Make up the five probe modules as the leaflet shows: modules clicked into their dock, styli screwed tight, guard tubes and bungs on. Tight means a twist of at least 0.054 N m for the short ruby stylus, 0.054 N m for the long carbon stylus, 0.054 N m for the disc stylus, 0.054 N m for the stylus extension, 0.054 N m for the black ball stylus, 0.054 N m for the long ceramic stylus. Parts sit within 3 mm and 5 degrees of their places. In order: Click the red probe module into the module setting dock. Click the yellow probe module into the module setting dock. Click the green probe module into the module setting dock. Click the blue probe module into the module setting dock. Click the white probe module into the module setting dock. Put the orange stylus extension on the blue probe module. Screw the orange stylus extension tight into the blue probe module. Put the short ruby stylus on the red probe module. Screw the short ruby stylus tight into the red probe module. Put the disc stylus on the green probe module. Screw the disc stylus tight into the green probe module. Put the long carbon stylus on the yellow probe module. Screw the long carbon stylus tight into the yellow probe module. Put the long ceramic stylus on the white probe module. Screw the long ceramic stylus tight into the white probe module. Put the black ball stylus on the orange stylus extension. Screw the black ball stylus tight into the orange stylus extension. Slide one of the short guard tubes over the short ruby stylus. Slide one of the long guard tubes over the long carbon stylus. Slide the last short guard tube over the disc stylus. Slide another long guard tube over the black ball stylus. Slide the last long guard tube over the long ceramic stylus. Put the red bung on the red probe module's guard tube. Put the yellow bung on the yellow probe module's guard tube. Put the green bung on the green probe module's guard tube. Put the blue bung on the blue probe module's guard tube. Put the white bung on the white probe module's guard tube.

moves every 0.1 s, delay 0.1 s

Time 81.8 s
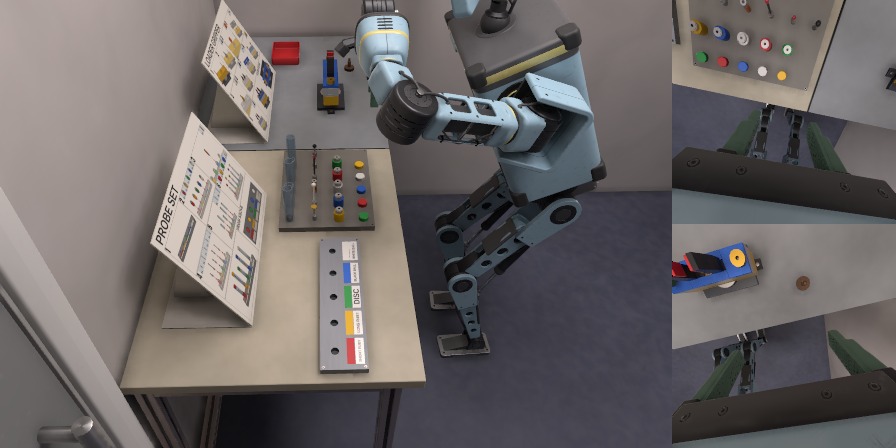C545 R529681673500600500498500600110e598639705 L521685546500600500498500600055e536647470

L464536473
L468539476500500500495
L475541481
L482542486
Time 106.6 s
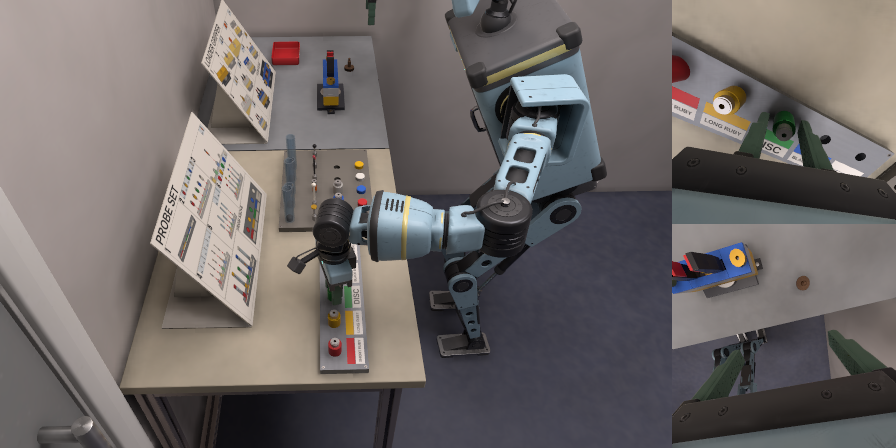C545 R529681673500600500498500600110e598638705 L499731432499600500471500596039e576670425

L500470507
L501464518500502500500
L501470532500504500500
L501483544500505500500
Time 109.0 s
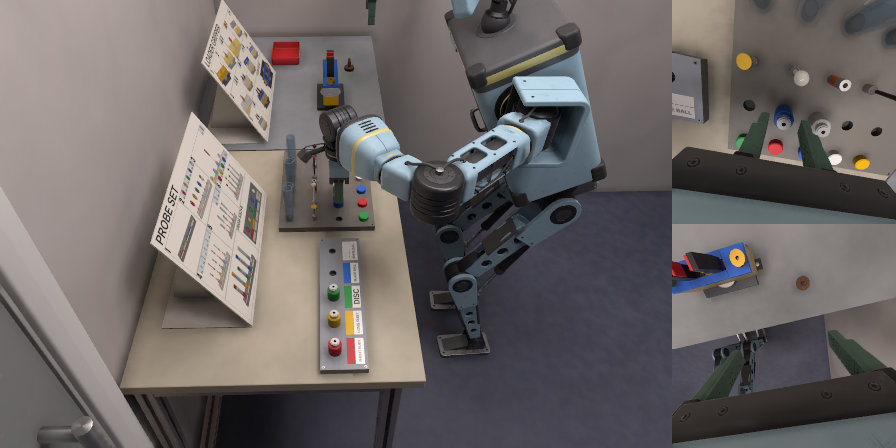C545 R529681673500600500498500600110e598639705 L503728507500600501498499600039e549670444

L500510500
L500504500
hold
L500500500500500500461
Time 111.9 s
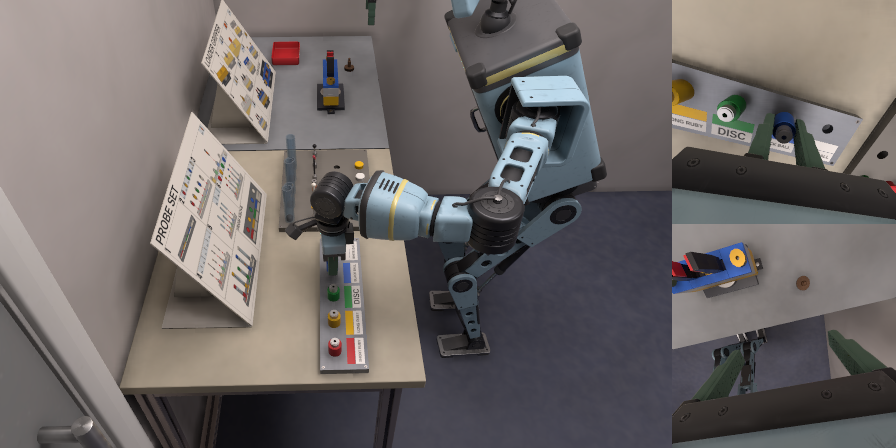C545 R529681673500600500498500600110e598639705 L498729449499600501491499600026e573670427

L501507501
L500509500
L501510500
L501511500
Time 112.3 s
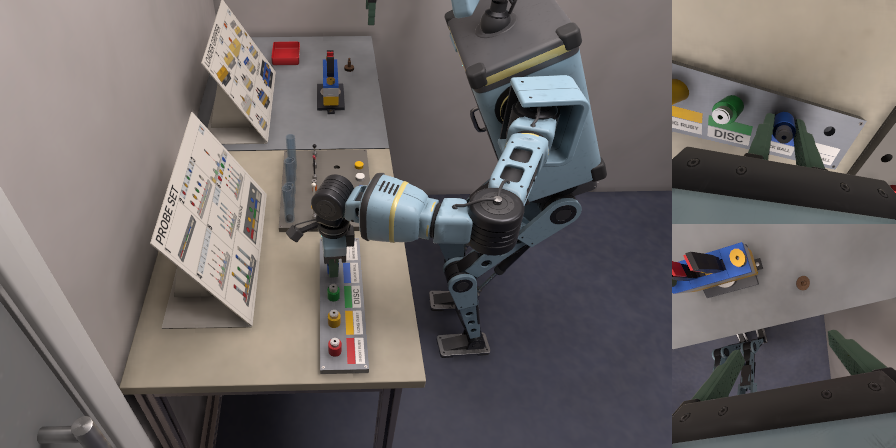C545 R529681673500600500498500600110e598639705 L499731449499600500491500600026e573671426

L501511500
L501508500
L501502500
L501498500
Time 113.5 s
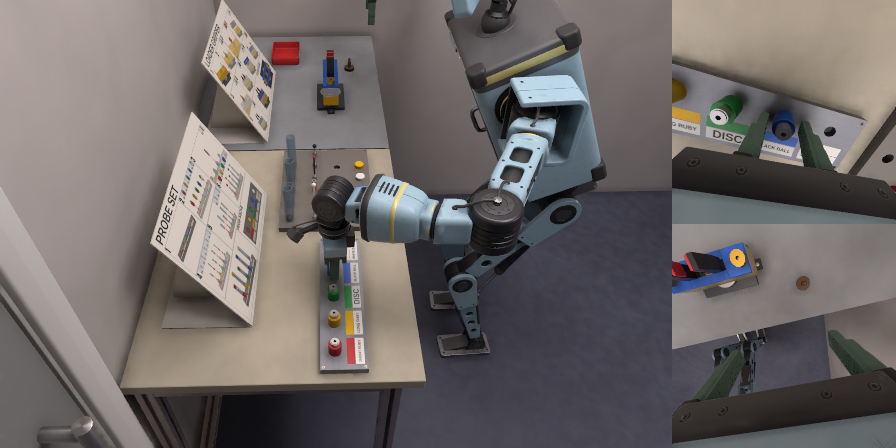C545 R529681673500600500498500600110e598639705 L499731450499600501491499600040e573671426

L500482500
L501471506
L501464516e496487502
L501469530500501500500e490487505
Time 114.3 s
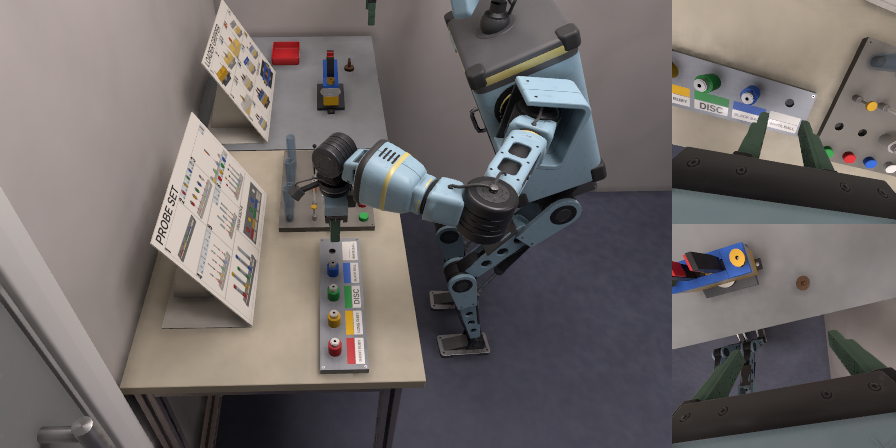C545 R529681673500600500498500600110e598639704 L500715469499600500492500600040e566665431

L502501552
L502500552501502500500e476497518
L502500551e475494521
L502500551500502500500
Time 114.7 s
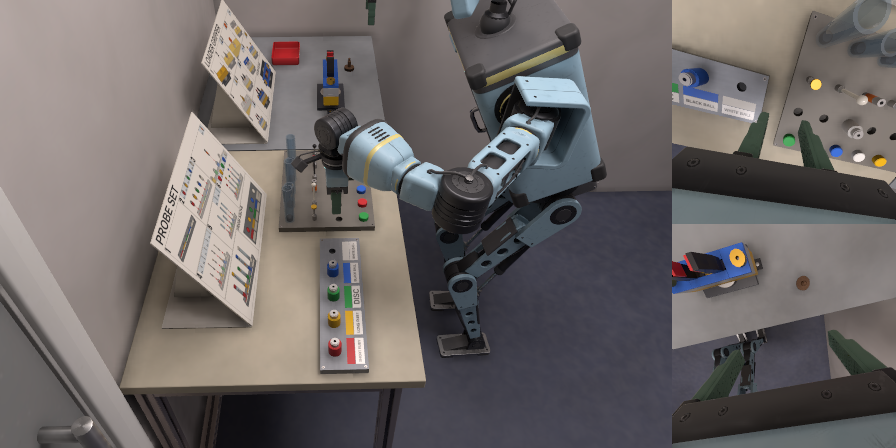C545 R529681673500600500498500600110e598638705 L501715492499600500495500600040e555664438

L502501551
L502504549501502500500
L501508545
L501514533
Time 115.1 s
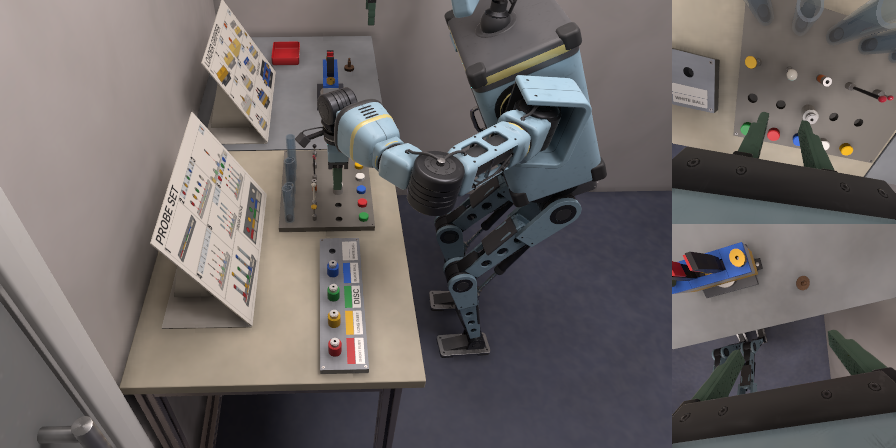C545 R529681673500600500498500600110e598638705 L502716513500600501497499600040e545665450

L501519517
L501517505
L500508500500501500500
hold
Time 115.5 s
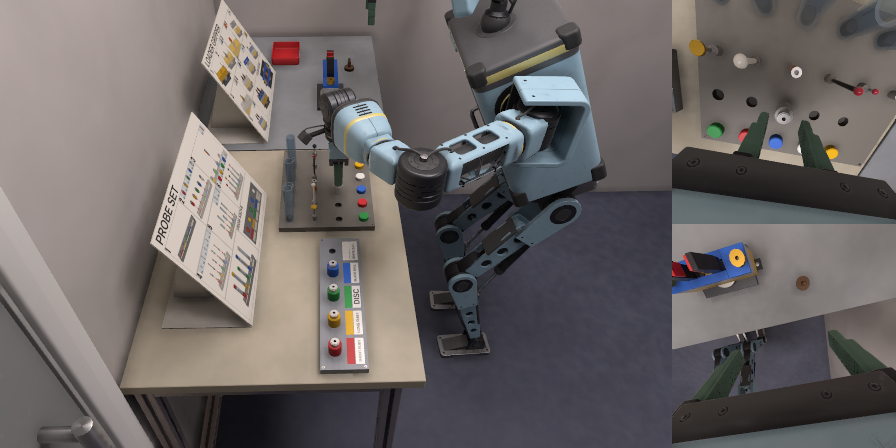C545 R529681673500600500498500600110e598638705 L502723520500600501497499600040e542668453

L500500500
hold
L500506500
L500515500
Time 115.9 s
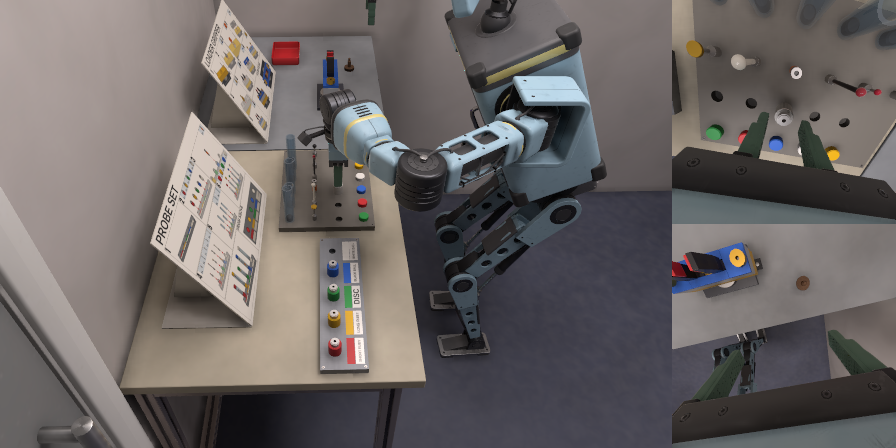C545 R529681673500600500498500600110e598638705 L502724520500600501498499600040e542668453

L500521501
L500520501
L500515500
hold
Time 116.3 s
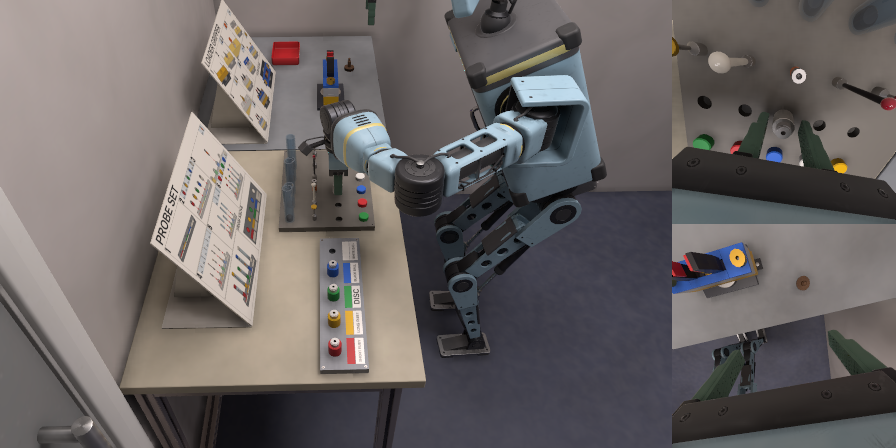C545 R529681673500600500498500600110e598638705 L502732520500600501498499600040e542672453

hold
L500500500
L500500500500500500460
hold
hold
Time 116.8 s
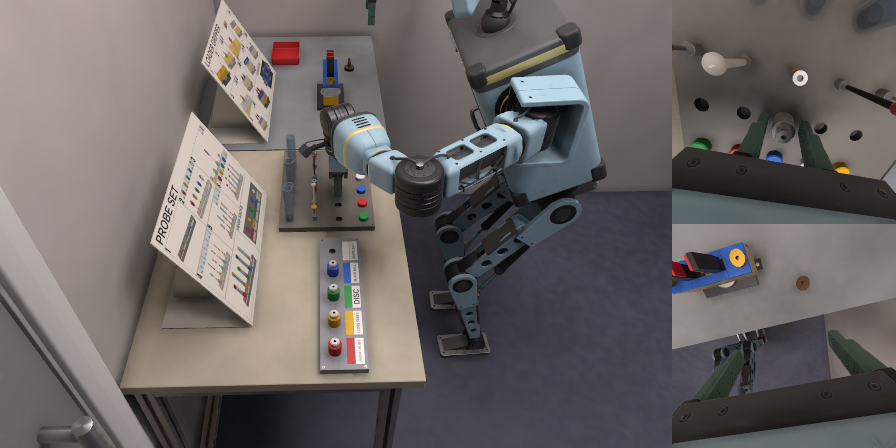C545 R529681673500600500498500600110e598638705 L502732520500600501498499600028e542672453

hold
L500494499e500493499
L500484498
L499478488
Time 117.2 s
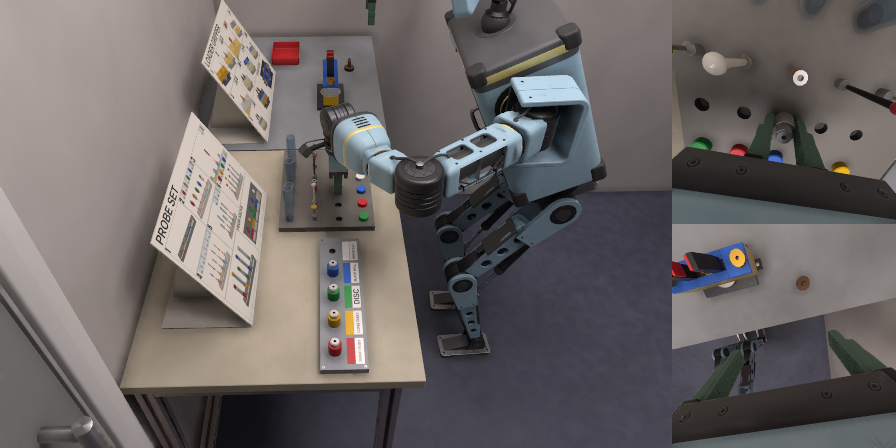C545 R529681673500600500498500600110e598639705 L502730519500600501498499600026e542670453

L498481472
L497489458
L497495451
L497498450
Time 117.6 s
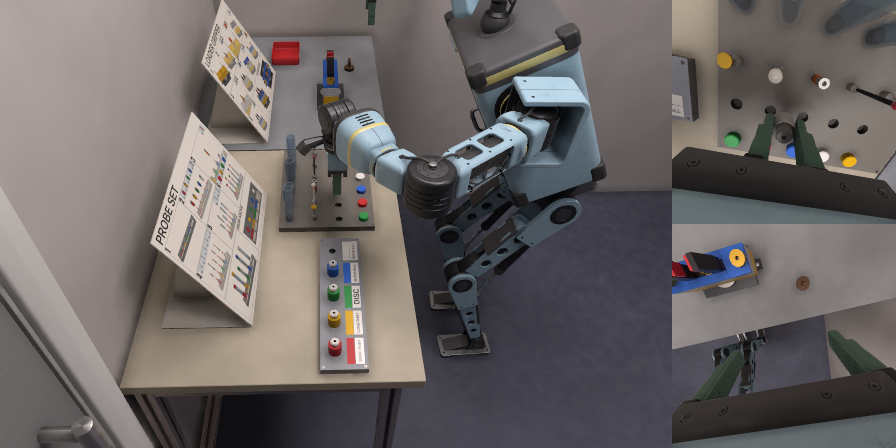C545 R529681673500600500498500600110e598639705 L501724506500600501498499600026e550668443

L497499450
L496499450e525497479
L496499450
L497500451
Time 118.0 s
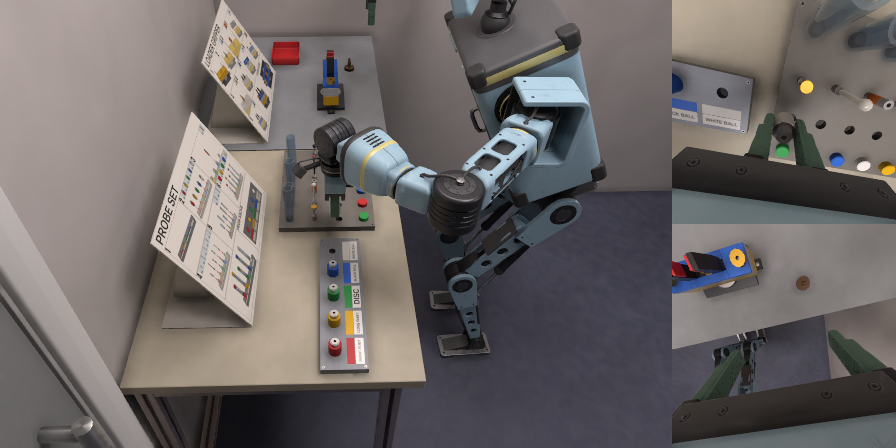C545 R529681673500600500498500600110e598639705 L499723485500600501498499600026e561668434

L497503453
L497508463
L498514480
L500514493
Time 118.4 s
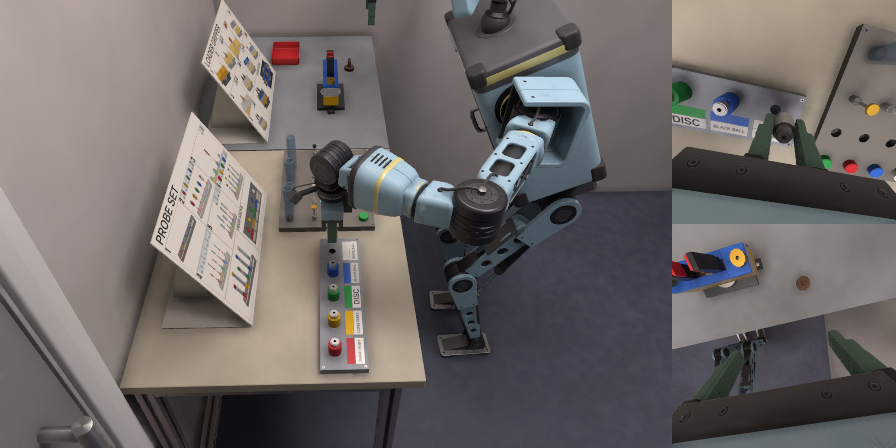C545 R529681673500600500498500600110e598639705 L498726467499600501498499600026e567669430

L500507499
L500502500
hold
hold
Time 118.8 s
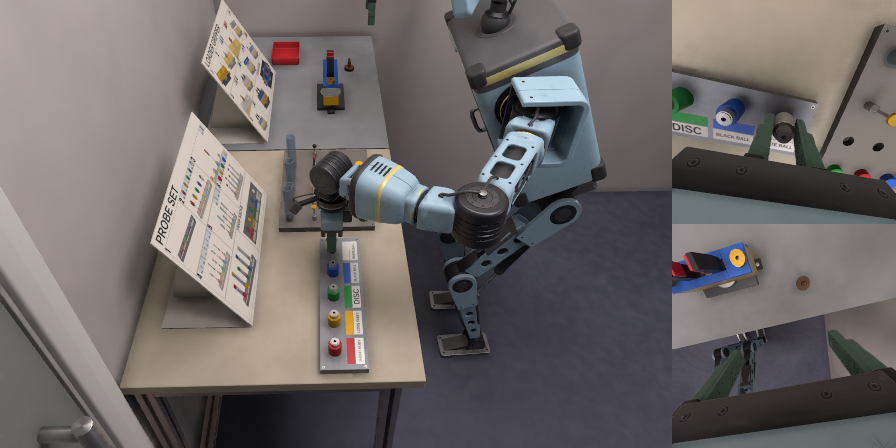C545 R529681673500600500498500600110e598639705 L498729466499600501498499600026e567670430

L501503500500499500500
L501506500
L501508500
L500508500
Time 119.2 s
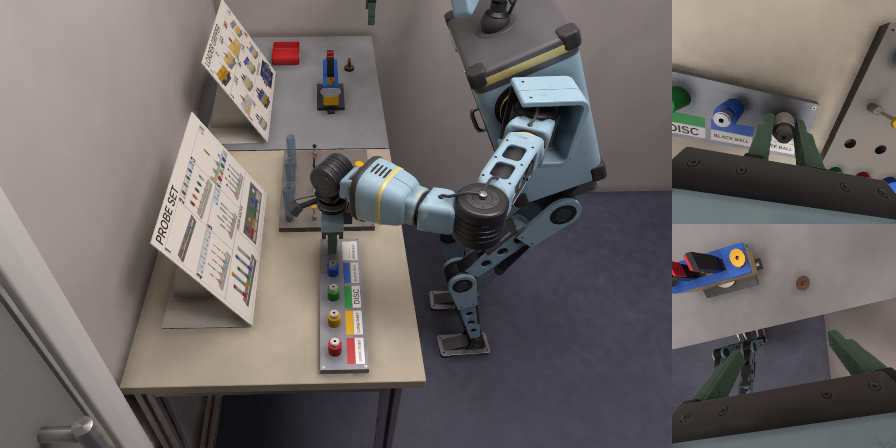C545 R529681673500600500498500600110e598639705 L498730466499600501497499600026e567671430

L500510500
L500512500
L500511500
hold
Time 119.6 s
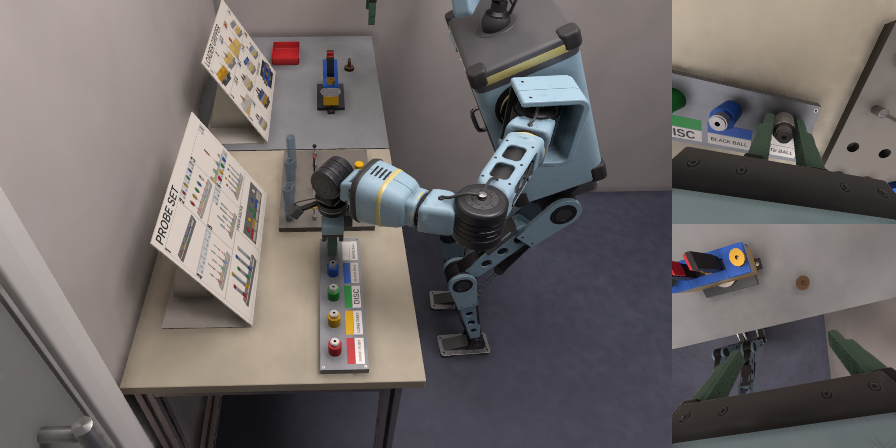C545 R529681673500600500498500600110e598639705 L498732466499600501497499600026e567671430

L500503500
L500498500
hold
hold
hold
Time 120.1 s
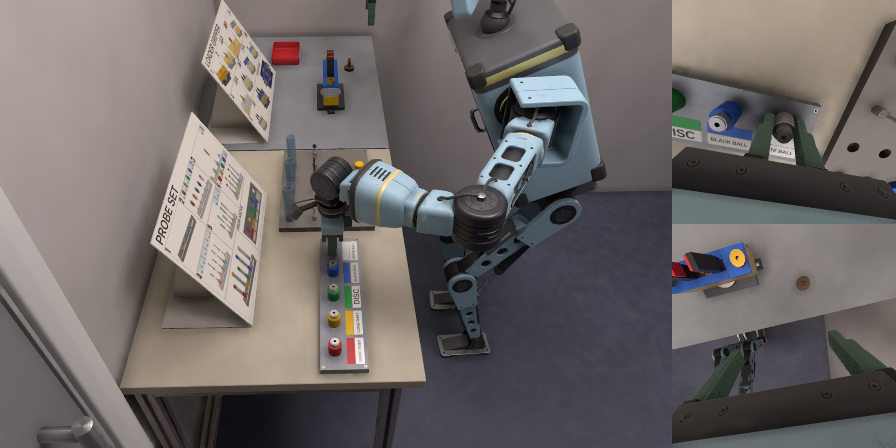C545 R529681673500600500498500600110e598639705 L498732466499600501497499600026e567671430

hold
L500498500500500500514
hold
hold
L501500500
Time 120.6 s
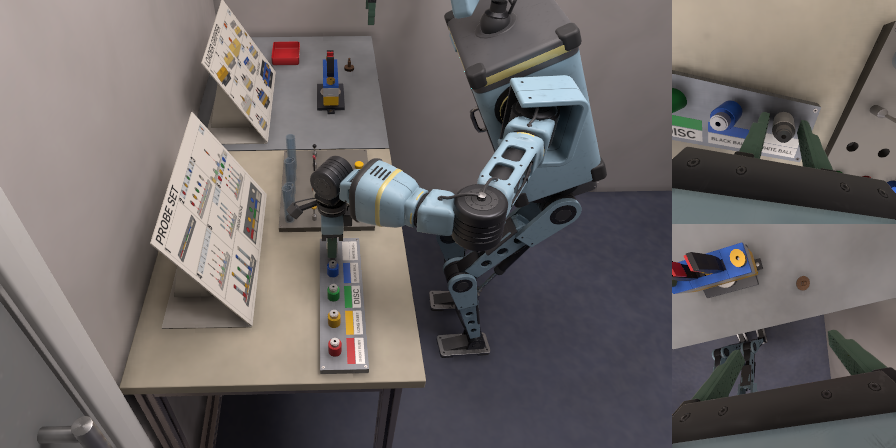C545 R529681673500600500498500600110e598639705 L498731466499600501497499600040e567671430

L500498500
L500488501
L499476503e500489500
L497466512500500500497
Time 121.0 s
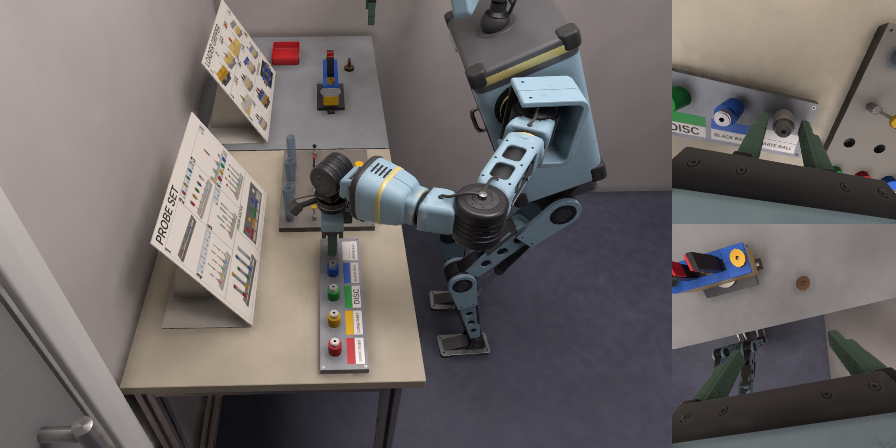C545 R529681673500600500498500600110e598639705 L498726467499600501497499600040e567669430

L495464524
L492473537
L489484546500500500495
L489490550
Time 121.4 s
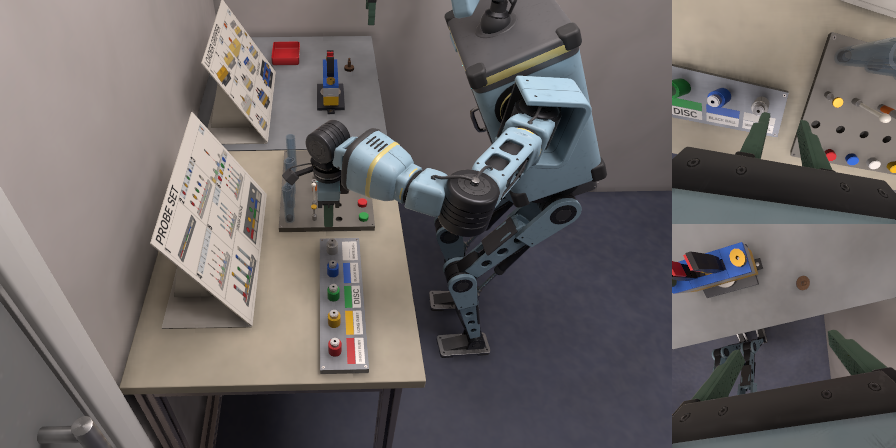C545 R529681673500600500498500600110e598639705 L495715481499600501497499600032e559665436

L489490550500500500497e470492527
L489490549e471492529
L489491549e472494531
L489495549e474494533
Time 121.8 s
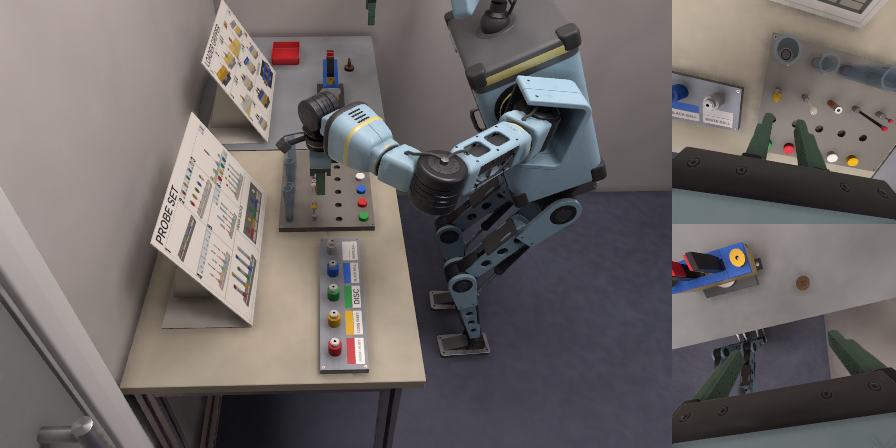C545 R529681673500600500498500600110e598639704 L491710503500600500497500600029e546662448

L489501545500500500496
L492514535
L496527523
L497526512
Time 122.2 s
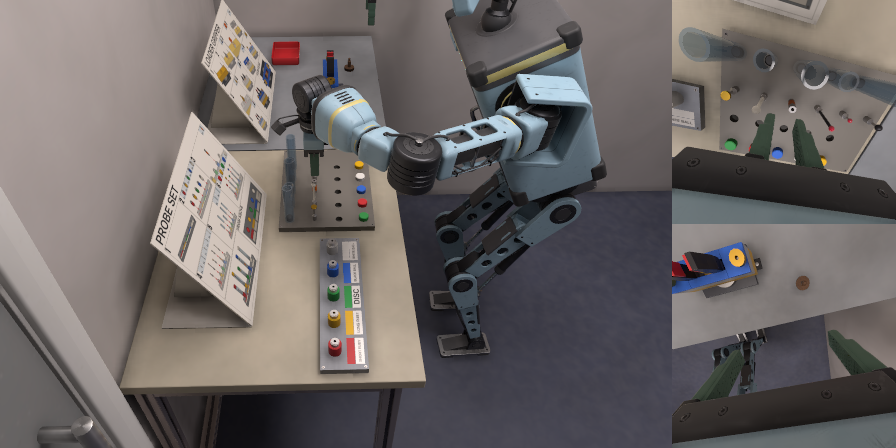C545 R529681673500600500498500600110e598638705 L487716518500600500497500600025e538664459

L499522504
L500513501
hold
hold
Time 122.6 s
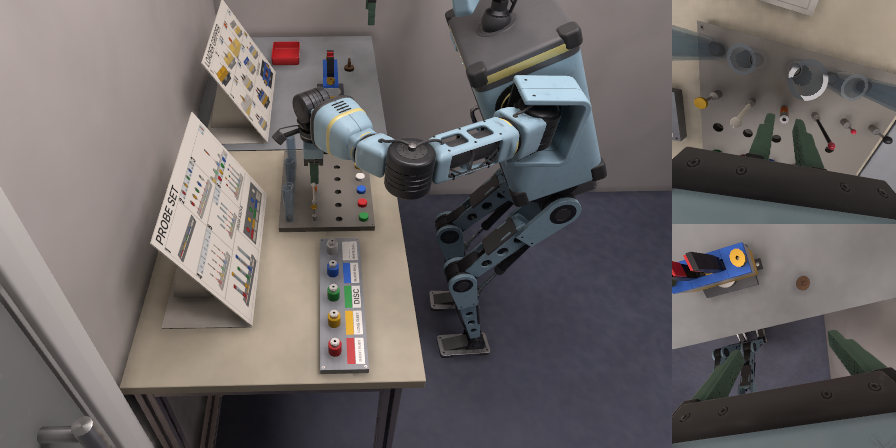C545 R529681673500600500498500600110e598638705 L487722519500600500497500600025e538667460

hold
L499510500
L499519500
L499522500
L499517500500501500475
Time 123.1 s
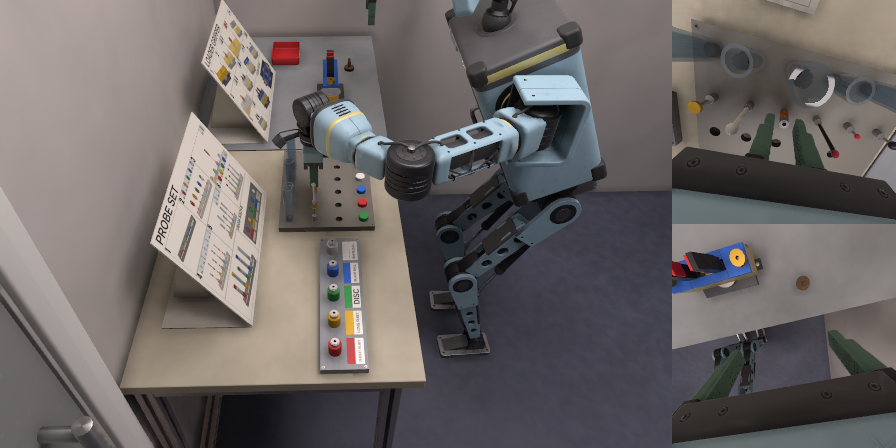C545 R529681673500600500498500600110e598638705 L487727519500600500497500600025e538670461

L500511500
hold
hold
L501498500
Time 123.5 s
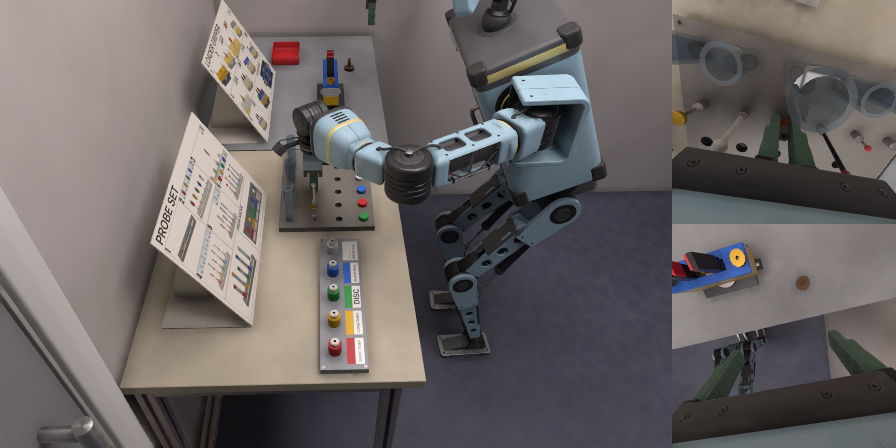C545 R529681673500600500498500600110e598638705 L487730519500600500498500600012e538671461

L501487500
L500472500501499500500
L500457498501494500500
L501451494500487500500
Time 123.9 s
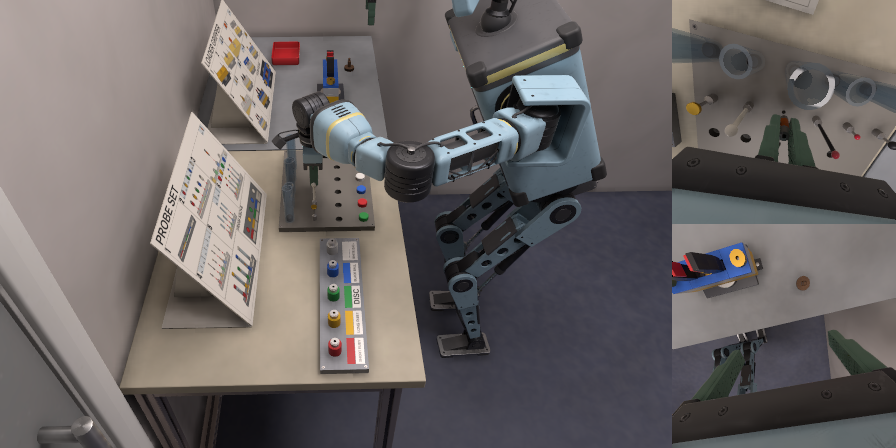C545 R529681673500600500498500600110e598638705 L487720519500600501494499600012e538666460

L502459487499472500500e506478492
L503473481500457499500e508483489
L504486477500450499500
L504493477500450500500
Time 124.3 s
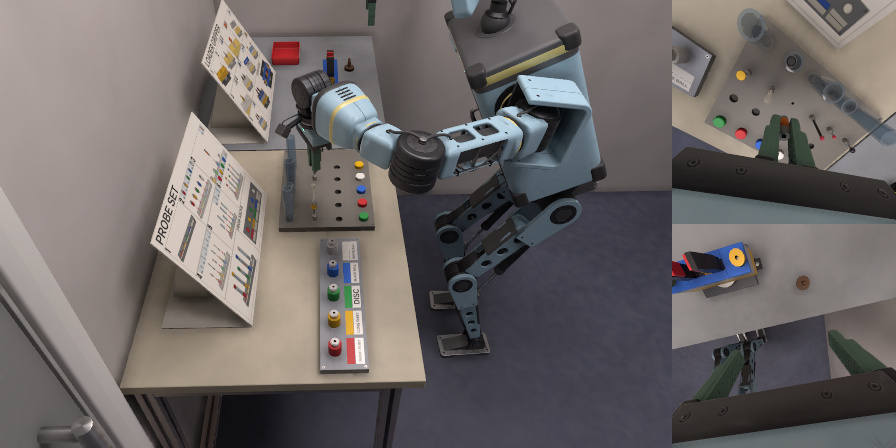C545 R529681673500600500498500600110e599638705 L488706512500600501442499582012e541659455

L505501478500450500500
L504501478500450500500
L504502478500449500500e511499486
L504503478500449500500e512497486
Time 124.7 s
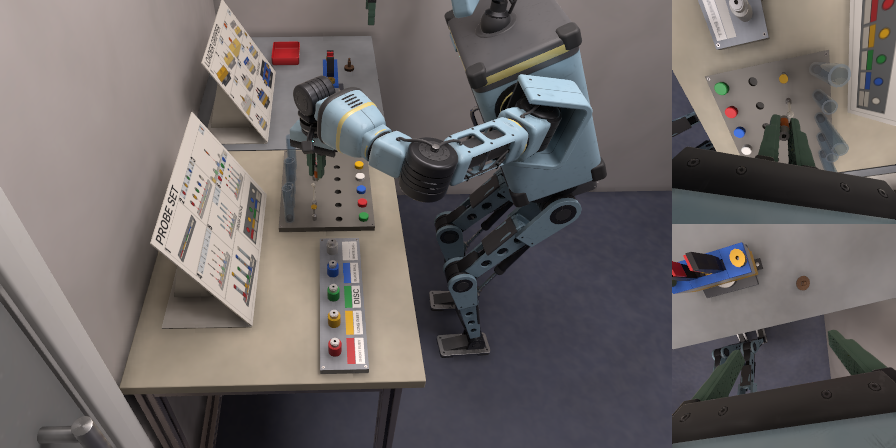C545 R529681673500600500498500600110e598639705 L490707502500600500402500520012e546659449

L504503478500450500500e513497486
L503501478500450500500
L504503478500450500500
L504504477500450500500
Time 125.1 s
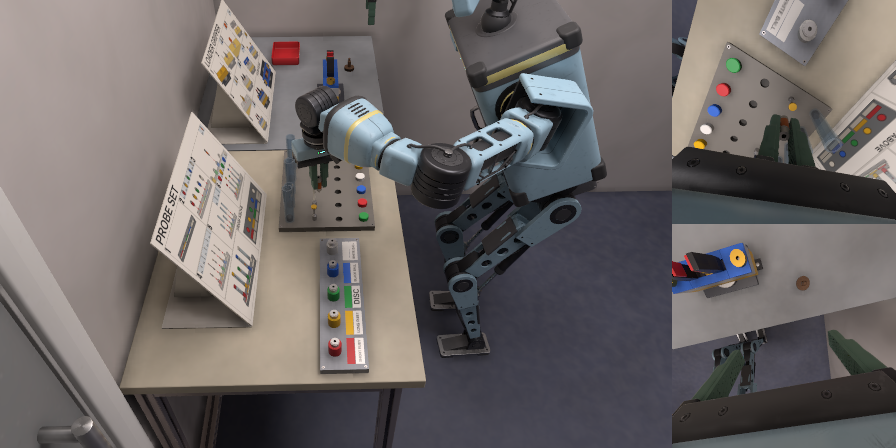C545 R529681673500600500498500600110e598638705 L491708493500600500414500448012e551659443

L504502477500449500500
L504502478500449500500
L504502478500450500500e514499488
L504503478500450500500e512498490
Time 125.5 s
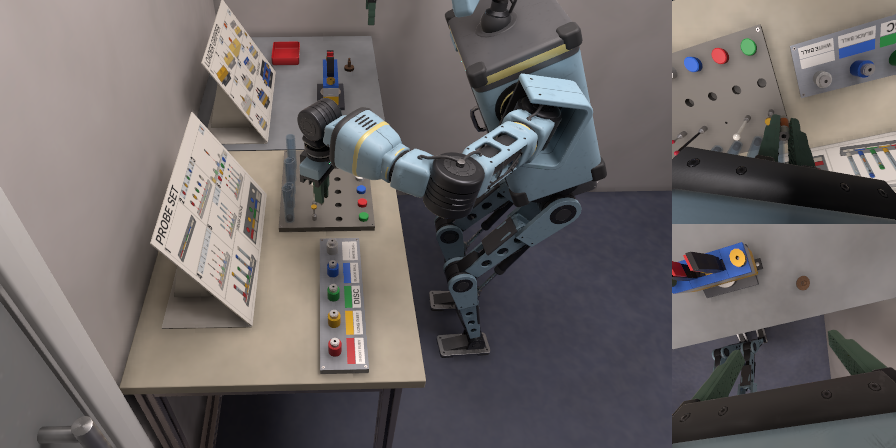C545 R529681673500600500498500600110e598638705 L493709483500600500473500404012e556660438

L504502478500449500500e511500491
L504502478500449500500e513500490
L504503478500450500500
L504503478500450500500
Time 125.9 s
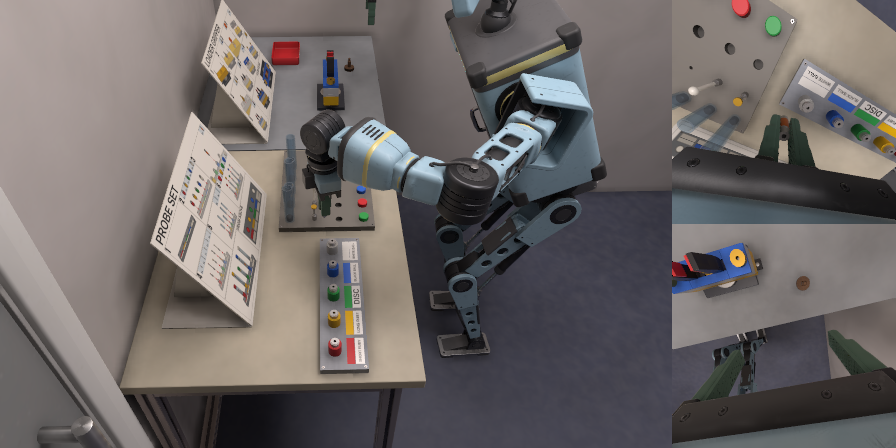C545 R529681673500600500498500600110e598638705 L495710473500600501546501411012e562660434

L504502478500450500500
L504502478500449500500
L504503478500449500500
L504503478500450500500e511499493
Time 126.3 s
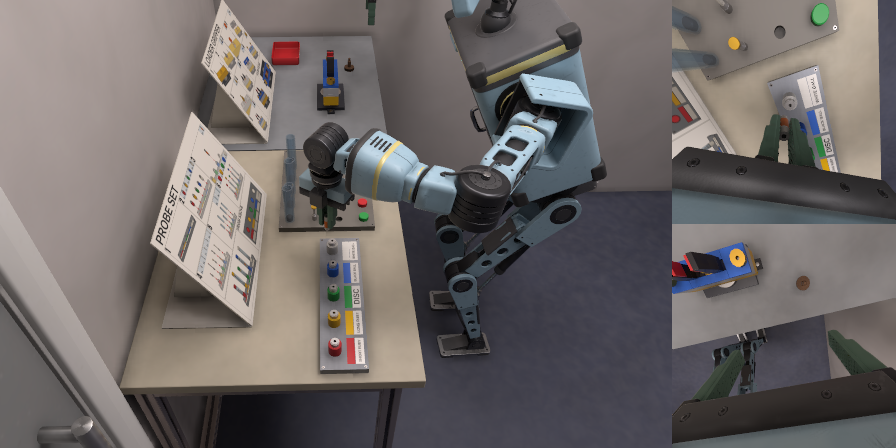C545 R529681673500600500498500600110e598638705 L496711464499600501594501467012e567661431

L505503477500450500500e510498494
L504502478500449500500
L504504478500449500500
L504507479500452500500
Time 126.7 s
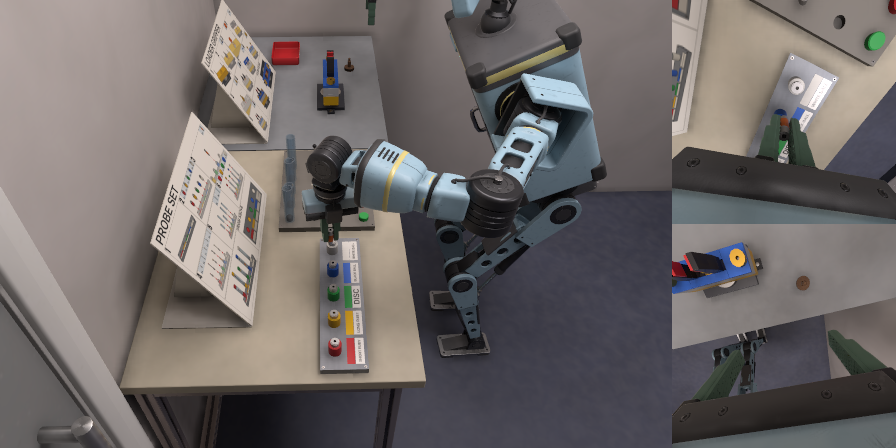C545 R529681673500600500498500600110e598638705 L498713454499600501592500540012e571662428

L503513484500464500500
L502517490500478500500
L501513496500490500500
L500505499
